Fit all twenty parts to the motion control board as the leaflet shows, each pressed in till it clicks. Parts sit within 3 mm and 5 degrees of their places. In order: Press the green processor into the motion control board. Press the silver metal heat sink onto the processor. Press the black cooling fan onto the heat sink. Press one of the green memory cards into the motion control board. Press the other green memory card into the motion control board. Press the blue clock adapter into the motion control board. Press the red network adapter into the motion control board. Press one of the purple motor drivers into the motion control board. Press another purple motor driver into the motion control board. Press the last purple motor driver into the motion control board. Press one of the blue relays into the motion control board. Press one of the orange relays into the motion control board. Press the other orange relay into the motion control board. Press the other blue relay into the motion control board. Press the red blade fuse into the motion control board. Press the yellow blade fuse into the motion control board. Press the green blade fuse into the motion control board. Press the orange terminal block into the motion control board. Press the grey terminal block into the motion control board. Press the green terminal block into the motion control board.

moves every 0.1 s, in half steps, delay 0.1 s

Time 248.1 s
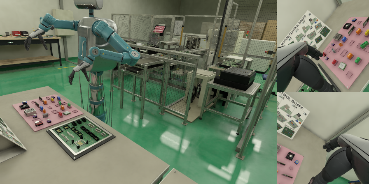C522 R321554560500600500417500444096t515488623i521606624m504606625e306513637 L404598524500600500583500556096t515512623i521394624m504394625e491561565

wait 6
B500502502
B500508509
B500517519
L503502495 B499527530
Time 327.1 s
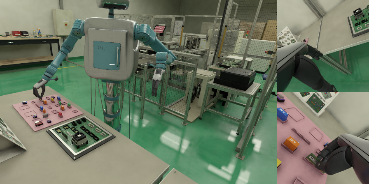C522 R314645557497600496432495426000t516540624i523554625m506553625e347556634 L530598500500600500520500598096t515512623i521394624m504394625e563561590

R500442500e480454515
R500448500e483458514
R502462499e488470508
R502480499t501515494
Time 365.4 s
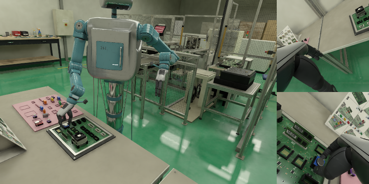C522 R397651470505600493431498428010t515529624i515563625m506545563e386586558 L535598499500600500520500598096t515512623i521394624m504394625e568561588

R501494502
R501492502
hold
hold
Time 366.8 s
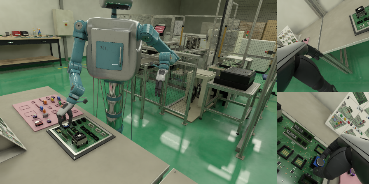C522 R397650470505600494431499428015t515526624i515566625m506545563e385585558 L535598499500600500520500598096t515512623i521394624m504394625e568561588

Rt500498500i500503500m500498507
Rm500498508
Rt500501500m500499508
R503498497504498507500m500500502
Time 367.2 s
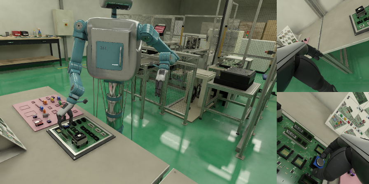C522 R397650470505600494431499428020t515522624i515570625m506544567e385585558 L535598499500600500520500598096t515512623i521394624m504394625e568561588

R505498496509494514500m500500502
R505498496m500500502
hold
Rm500501501
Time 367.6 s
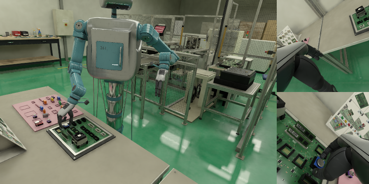C522 R397650470499600498433498426019t515523624i515570625m506543573e387585555 L535598499500600500520500598096t515512623i521394624m504394625e568561588

Rt500503500i500498500
Rt500505500i500496500
Rt500505500i500496500
Rt500505500i500496500
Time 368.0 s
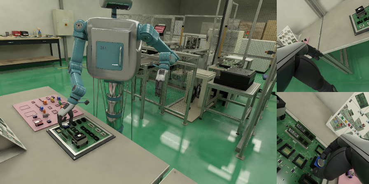C522 R397650470499600498433498426016t515525624i515569625m506544574e387585555 L535598499500600500520500598096t515512623i521394624m504394625e568561588

Rt500502500i500496500
Rt500499500i500498500
Rt501513496i501488496m500500499
Rt503527491i504476491m500500497
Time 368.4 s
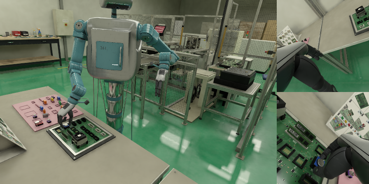C522 R397650470499600498433498426013t515527625i515566626m506544574e387585555 L535598499500600500520500598096t515512623i521394624m504394625e568561588

Rt504536484i506468485
Rm500500497
Rt504534485i505468485m500500497
Rm500500497
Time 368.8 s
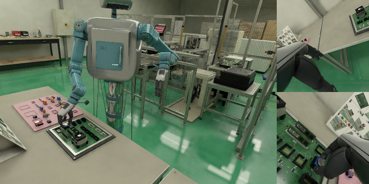C522 R397650470499600498433498426009t515530624i515564625m506544570e387585555 L535598499500600500520500598096t515512623i521394624m504394625e568561588

Rm500500497
hold
R500502500m500500497
R500506500
R498510501m500500497
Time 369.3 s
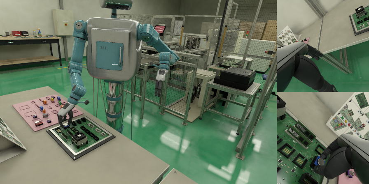C522 R397650470499600498433498426009t515530624i516564625m507544567e387585555 L535598499500600500520500598096t515512623i521394624m504394625e568561588

R499516503
R499520503
R499526504503500501500m500501499
R497532505
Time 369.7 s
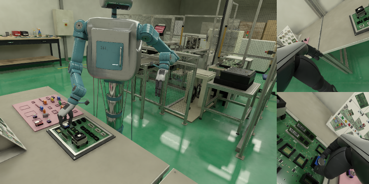C522 R398651470499600497433497426009t515530624i516564625m507544564e387585555 L535598499500600500520500598096t515512623i521394624m504394625e568561588

R497536505
hold
R497534505
R497522505
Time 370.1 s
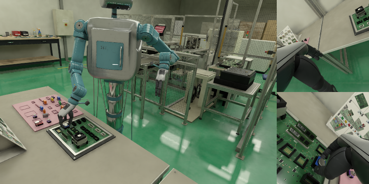C522 R398651469498600496433496426010t514530624i515564624m507545563e388584555 L535598500500600500520500598096t515512623i521394624m504394625e568561588

R497508503
R497498503
R498490501
R498490501
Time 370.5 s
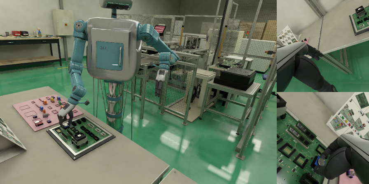C522 R398650470499600498433498426010t515530624i516564625m507545563e387585555 L535598499500600500520500598096t515512623i521394624m504394625e568561588

hold
hold
hold
R500504500
R500508500t503526490i504475490
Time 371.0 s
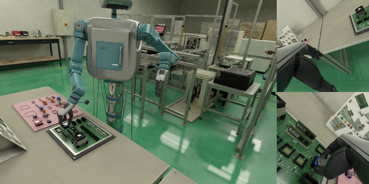C522 R397649470498600498433498426010t515530624i516564625m507545563e387585555 L535598499500600500520500598096t515512623i521394624m504394625e568561588

Rt501509498i501491498
Rt500499500i499500500
Rt499499500i498501500
Rt499499500i499501500
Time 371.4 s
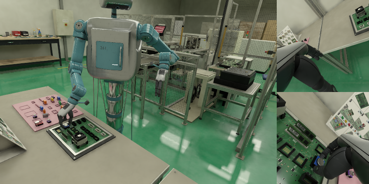C522 R397650470498600498433497426012t516529624i517565625m507545563e388585555 L535598499500600500520500598096t515512623i521394624m504394625e568561588

Rt500498500i500502500
Rt500497499i500503499
Rt500497499i500503499
Rt500497500m500499503
Ri499501501m500499507
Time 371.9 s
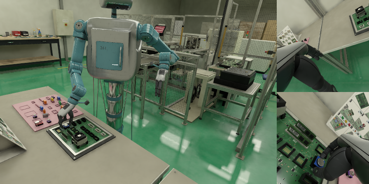C522 R397650470498600498433498426017t515525624i516569625m507545563e387585555 L535598499500600500520500598096t515512623i521394624m504394625e568561588

R500496500m500498507
R500478500m500500506
R498458501m500500502
R500438500m500500502e480500504
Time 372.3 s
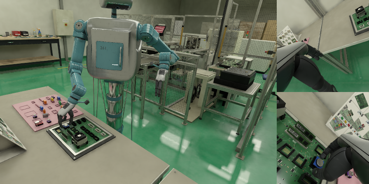C522 R397648470498600498433498426019t515523624i515570626m507543571e387585556 L535598499500600500520500598096t515512623i521394624m504394625e568561588

R500430500m500500502
R499440498
R500458500m500501502
R500478500
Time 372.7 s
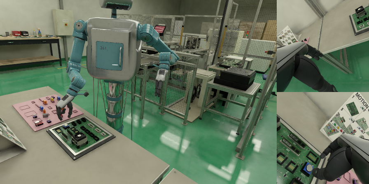C522 R397636470498600498433497426019t515523624i515570626m507543573e384585556 L535598499500600500520500598096t515512623i521394624m504394625e568561588

R500492500
hold
hold
hold
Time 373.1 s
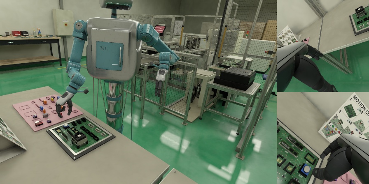C522 R397632470498600498433498426019t515523624i515570626m507544574e383585556 L535598499500600500520500598096t515512623i521394624m504394625e568561588

Re514504506
Re531510513
Re541512516
Re533508513
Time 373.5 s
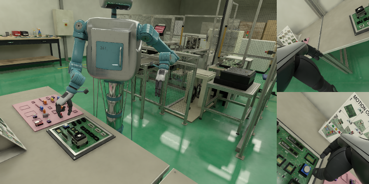C522 R397632470499600498433498426019t515523624i515570626m507544574e386586557 L535598499500600500520500598096t515512623i521394624m504394625e568561588

hold
hold
hold
R494502500500492500500t500501501i500497500e478500503
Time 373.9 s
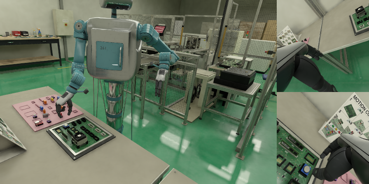C522 R397632470498600498433498426019t515523624i515570626m507544574e391587559 L535598499500600500520500598096t515512623i521394624m504394625e568561588

R484502501500484500500t500502500i500496499e463500508
R471504503500474500500t501514497i502485496m500500498
R466506504500466500500t500503500i500498500m499500500
R463506503498462501500t501509498i501492498m500500499
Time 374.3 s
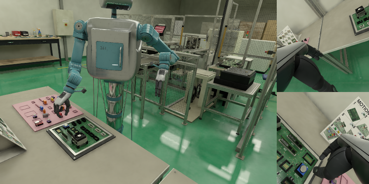C522 R393633470498600498444498417007t516530623i516561624m507544573e384587560 L535598499500600500520500598096t515512623i521394624m504394625e568561588

R461506504498462501500t499495502i499507502m500500501
R461506504499462498500t499496501
R461506502499462498500
R461504502500460500500t500498500
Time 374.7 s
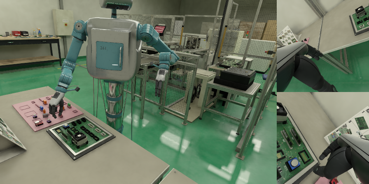C522 R385634471499600497470497405012t515528624i516566625m507544574e371585565 L535598499500600500520500598096t515512623i521394624m504394625e568561588

R461506504500460500500
R461506504499462498500
R461506504499462498500
R461506504499460498500
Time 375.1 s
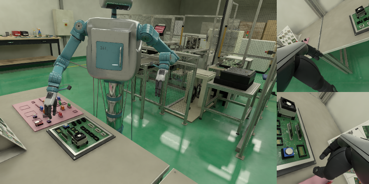C522 R378635471500600497495497400014t515527624i515567626m507544574e359580567 L535598499500600500520500598096t515512623i521394624m504394625e568561588

R459506504500460500500
R459506504500462500500
R461506504499462498500
R461506502499462498500
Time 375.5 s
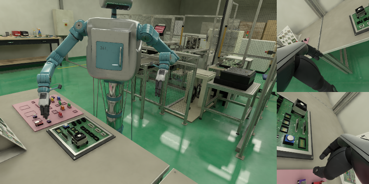C522 R368637472501600496527496404014t515527624i515567626m507544574e348572565 L535598499500600500520500598096t515512623i521394624m504394625e568561588

R461506502499462498500
R461506504499460498500
R461506504500460500500
R467510502498464501500
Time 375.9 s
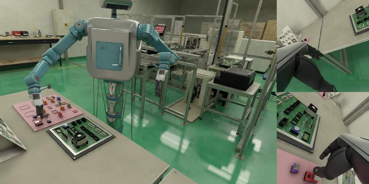C522 R361638473503600496550496413014t515527624i515567626m507544574e344566561 L535598499500600500520500598096t515512623i521394624m504394625e568561588

R473516502497470499500
R482522502500478500500
R488526502500486500500
R494518500500492500500
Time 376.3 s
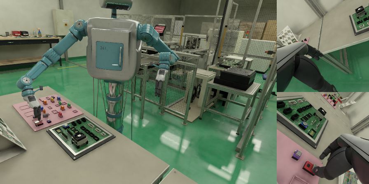C522 R355641473504600496568494427014t515527624i515567626m507544574e348566554 L535598499500600500520500598096t515512623i521394624m504394625e568561588

hold
hold
hold
R500514500501498502500
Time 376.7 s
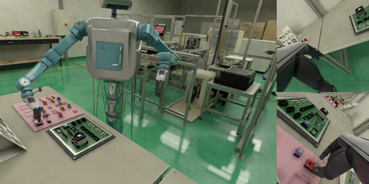C522 R354644473504600496570494429014t515527624i515567626m507544574e350566551 L535598499500600500520500598096t515512623i521394624m504394625e568561588

R499526498
R499526498501498502500
R499518498
R500510500
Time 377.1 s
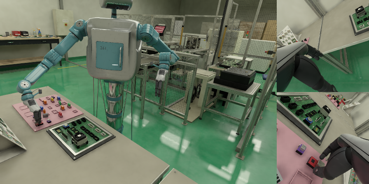C522 R354648473503600497571495430014t515527624i515567626m507544574e353566547 L535598499500600500520500598096t515512623i521394624m504394625e568561588

hold
hold
Rt500503500i500497500
Rt500505500i500495500
Rt500505500i500494500
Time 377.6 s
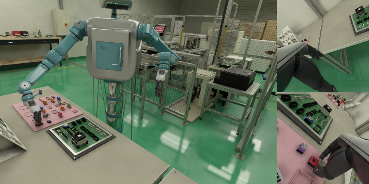C522 R354649473503600497571495430012t515528624i515566626m507544574e355566546 L535598499500600500520500598096t515512623i521394624m504394625e568561588

Rt500504500i500494500
Rt500504500i501494500
Rt500502500i500497500
Rt500505499i501494498
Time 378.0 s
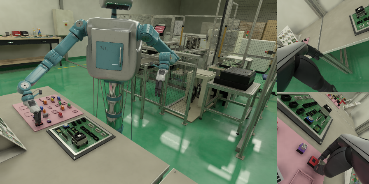C522 R354649473503600497571495430005t515532625i516560626m507544574e354566546 L535598499500600500520500598096t515512623i521394624m504394625e568561588

Rt501510497i502489496m500500497
Rt501514495i502486494
Rt501514495m500500497
Rt501515495i502486495m500500497
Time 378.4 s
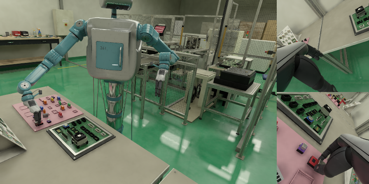C522 R354649473503600497571496430004t515533624i516558625m507544571e354566546 L535598499500600500520500598096t515512623i521394624m504394625e568561588

Rm500500497
Rm500500497
hold
R499494498m500500497
R499486498
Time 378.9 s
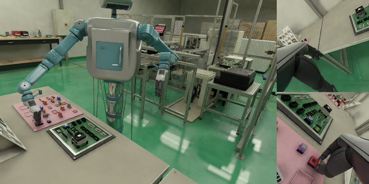C522 R354649473503600497571496430004t515533624i516558625m507544568e355566546 L535598499500600500520500598096t515512623i521394624m504394625e568561588

R504476499500506500500
R510470497500514500500m500500497
R517474495500522500500
R525484494500530500500e473498536
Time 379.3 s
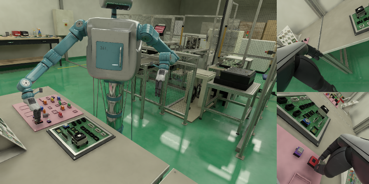C522 R354645473503600497569496428004t515533624i516558625m507544566e350566552 L535598499500600500520500598096t515512623i521394624m504394625e568561588

R529492493500536500500
R529496491500538500500
R531500490499536498500
R531500490499536498500
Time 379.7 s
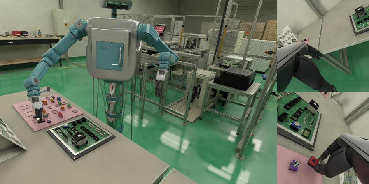C522 R360642471501600497548496412004t515533624i516558625m507544563e346566558 L535598499500600500520500598096t515512623i521394624m504394625e568561588

R531500490500536500500
R531500490500538500500
R530498488500538500500
R528500489500538500500
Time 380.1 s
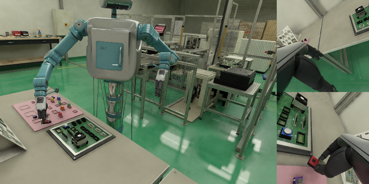C522 R367642469500600496523496403004t515533624i516558625m507544563e348569560 L535598499500600500520500598096t515512623i521394624m504394625e568561588

R528500489500538500500
R528500489500538500500
R529500491500536500500
R527500492501536502500
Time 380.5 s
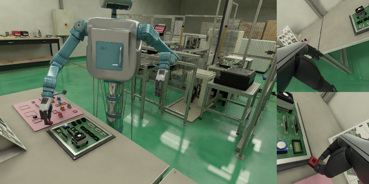C522 R373642467500600496496496400004t515533624i516558625m507544563e357576561 L535598499500600500520500598096t515512623i521394624m504394625e568561588

R528500489501536502500
R529500491501538502500
R529500491498538501500
R529500491500536500500
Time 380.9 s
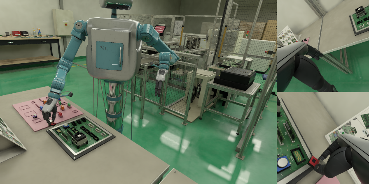C522 R379642465499600497469497405004t515533624i516558625m507544563e368582559 L535598499500600500520500598096t515512623i521394624m504394625e568561588

R530502488501536502500t502515495m500501499
R530502488501536502500
R527504492500532500500
R523508493500528500500
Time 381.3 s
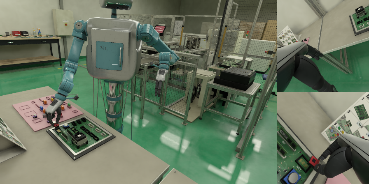C522 R385642462498600498444497417004t515533624i516559625m507545563e381583554 L535598499500600500520500598096t515512623i521394624m504394625e568561588

R515516495501520502500
R511520494501514502500
R506514498
hold
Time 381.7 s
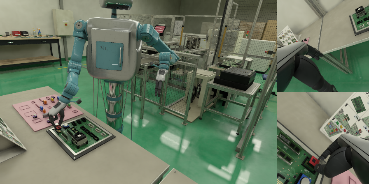C522 R389645461497600498432497427004t515533624i516559625m507545562e388582550 L535598499500600500520500598096t515512623i521394624m504394625e568561588

hold
hold
hold
R501502497
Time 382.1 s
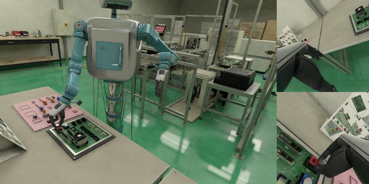C522 R389646461497600498431497428004t515533624i516559625m507545562e389582550 L535598499500600500520500598096t515512623i521394624m504394625e568561588

R501504497
R501506497497500499500
R501508497
R500510500
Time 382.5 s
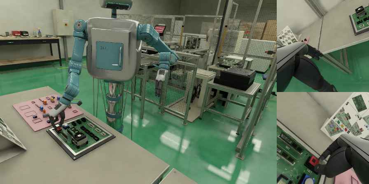C522 R389647461498600497431496428004t515533624i516559625m507545562e389582549 L535598499500600500520500598096t515512623i521394624m504394625e568561588

R500510500
R501514502
R501520504
R499528504
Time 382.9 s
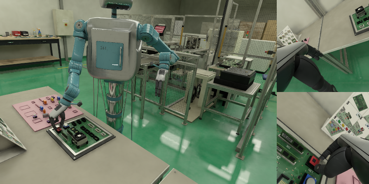C522 R389648461497600497431496428004t515533624i516558625m507545562e389582549 L535598499500600500520500598096t515512623i521394624m504394625e568561588

R499536504
R500534506
R500532506
R499522504
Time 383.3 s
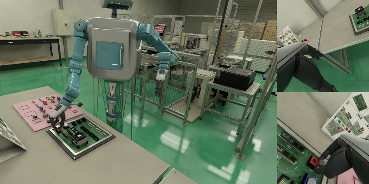C522 R389649461497600496431495428004t515533623i516558625m507545562e390582549 L535598500500600500520500598096t515512623i521394624m504394625e568561588

R499510504
R499500503
R499494503
R500492500
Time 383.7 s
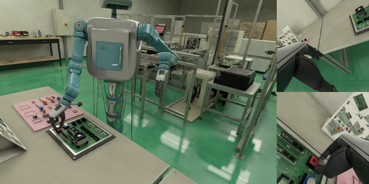C522 R389648461498600497431496428004t515533624i516558625m507545562e390582549 L535598499500600500520500598096t515512623i521394624m504394625e568561588

hold
Rt501514496i503485495
R500498500
hold
R500504500
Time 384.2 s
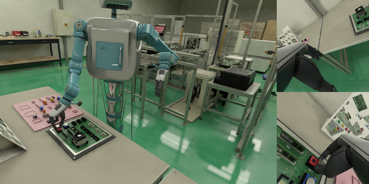C522 R389647461498600497431496428004t515533624i517558626m507545562e389582549 L535598499500600500520500598096t515512623i521394624m504394625e568561588

R500506500t500511497i501489496
R500504500t500504499i500496499
Rt500499500i500501500
Rt500499500i500501500
Rt500498500i500502500
Rt500498500i500502500
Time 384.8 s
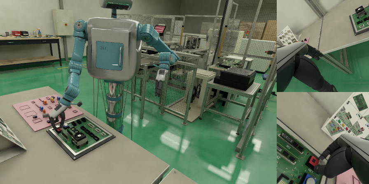C522 R389648461498600497431496428007t515531624i516560626m507545562e390582549 L535598499500600500520500598096t515512623i521394624m504394625e568561588

Rt500497500i500504500
Ri500503500
Ri500503500m500500502
Rt500501500i499502500m500499505
R500496500t500501500m500499506
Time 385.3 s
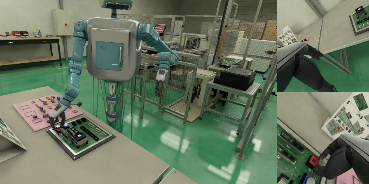C522 R389648461498600497431496428012t515528624i516564626m507545562e390582549 L535598499500600500520500598096t515512623i521394624m504394625e568561588

R500480500m499500506
R500462500m499499507e487500504
R500446500e484500503
R500438500e486500502
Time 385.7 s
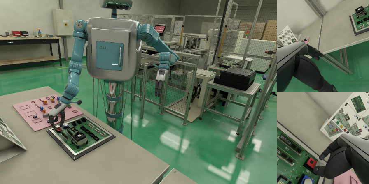C522 R389644461498600497431496428011t515529624i516565626m506544571e388582550 L535598499500600500520500598096t515512623i521394624m504394625e568561588

R500448500e492502500
R500462500
R500480500
Rm500500501
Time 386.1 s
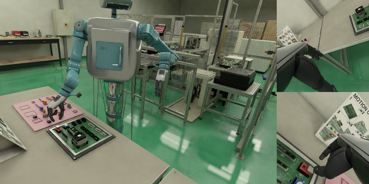C522 R389633461498600497431496428011t515529624i516565626m506543574e386583551 L535598499500600500520500598096t515512623i521394624m504394625e568561588

hold
hold
B502504500
B508514500
